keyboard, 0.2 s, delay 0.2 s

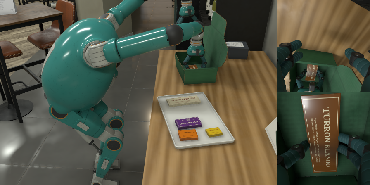R 287 681 1409, 1 100 -2, 100 -1 7, 49, tips 0 -34 145, 12 32 146, -12 32 146. L 275 531 1641, 7 100 -5, 97 -6 24, 78, tips 0 48 146, 12 -47 147, -12 -47 147. Base. Camera 1487, -2 50 86, 100 3 0

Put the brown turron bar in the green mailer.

R> x13 thumb 0 -22 6 index 0 18 4 middle 0 18 4
